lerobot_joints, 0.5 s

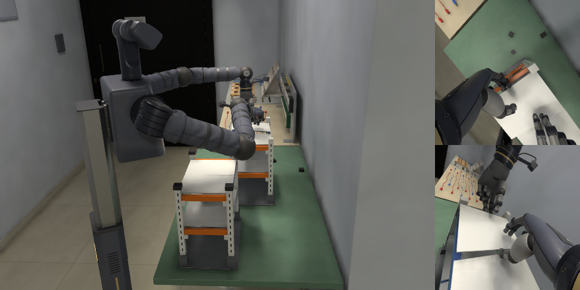R joints 63 6 -69 86 25 -57 47, 610 153 320, 27 26 -93, 79 49 37, 40, tips 15 19 124, 24 74 125, 6 74 125, -10 40 66, -21 39 60. L joints 90 35 -91 50 101 -89 79, 648 261 324, -30 -66 -69, -33 -60 73, 40, tips 15 -19 124, 24 -75 126, 6 -74 125, -10 -40 66, -21 -39 60. Torso joints 859. Base. Camera -176 -1412 903, 34 87 -36, 93 -37 -4
{"right_j1.pos": 63.1, "right_j2.pos": 6.3, "right_j3.pos": -68.9, "right_j4.pos": 86.0, "right_j5.pos": 25.0, "right_j6.pos": -56.6, "right_j7.pos": 46.9, "right_grip.pos": 42, "right_thumb_x.pos": 15.1, "right_thumb_y.pos": 19.3, "right_thumb_z.pos": 124.4, "right_index_x.pos": 23.6, "right_index_y.pos": 74.3, "right_index_z.pos": 125.2, "right_middle_x.pos": 6.4, "right_middle_y.pos": 74.3, "right_middle_z.pos": 124.9, "right_ring_x.pos": -9.6, "right_ring_y.pos": 40.2, "right_ring_z.pos": 66.0, "right_little_x.pos": -21.0, "right_little_y.pos": 39.4, "right_little_z.pos": 59.9, "left_j1.pos": 90.0, "left_j2.pos": 34.5, "left_j3.pos": -91.3, "left_j4.pos": 49.8, "left_j5.pos": 100.6, "left_j6.pos": -88.8, "left_j7.pos": 78.7, "left_grip.pos": 42, "left_thumb_x.pos": 14.5, "left_thumb_y.pos": -19.1, "left_thumb_z.pos": 124.2, "left_index_x.pos": 23.7, "left_index_y.pos": -74.8, "left_index_z.pos": 125.7, "left_middle_x.pos": 5.9, "left_middle_y.pos": -74.3, "left_middle_z.pos": 124.8, "left_ring_x.pos": -10.0, "left_ring_y.pos": -40.1, "left_ring_z.pos": 66.1, "left_little_x.pos": -21.1, "left_little_y.pos": -38.8, "left_little_z.pos": 59.8, "t1.pos": 858.9, "forward.pos": 0.0, "left.pos": 0.0, "turn_left.pos": 0.0}

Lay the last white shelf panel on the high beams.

{"right_j1.pos": 63.1, "right_j2.pos": 5.3, "right_j3.pos": -69.5, "right_j4.pos": 84.0, "right_j5.pos": 25.5, "right_j6.pos": -56.5, "right_j7.pos": 46.1, "right_grip.pos": 26, "right_thumb_x.pos": 19.4, "right_thumb_y.pos": 27.3, "right_thumb_z.pos": 123.3, "right_index_x.pos": 23.5, "right_index_y.pos": 74.1, "right_index_z.pos": 125.2, "right_middle_x.pos": 6.5, "right_middle_y.pos": 74.4, "right_middle_z.pos": 124.9, "right_ring_x.pos": -9.6, "right_ring_y.pos": 40.3, "right_ring_z.pos": 65.5, "right_little_x.pos": -20.8, "right_little_y.pos": 39.4, "right_little_z.pos": 60.0, "left_j1.pos": 89.0, "left_j2.pos": 34.0, "left_j3.pos": -91.2, "left_j4.pos": 49.2, "left_j5.pos": 100.5, "left_j6.pos": -88.2, "left_j7.pos": 78.3, "left_grip.pos": 38, "left_thumb_x.pos": 14.6, "left_thumb_y.pos": -19.2, "left_thumb_z.pos": 124.2, "left_index_x.pos": 22.8, "left_index_y.pos": -70.7, "left_index_z.pos": 125.1, "left_middle_x.pos": 6.9, "left_middle_y.pos": -71.3, "left_middle_z.pos": 124.8, "left_ring_x.pos": -10.0, "left_ring_y.pos": -40.3, "left_ring_z.pos": 65.7, "left_little_x.pos": -20.9, "left_little_y.pos": -39.2, "left_little_z.pos": 59.7, "t1.pos": 858.9, "forward.pos": 0.0, "left.pos": 0.0, "turn_left.pos": 0.0}
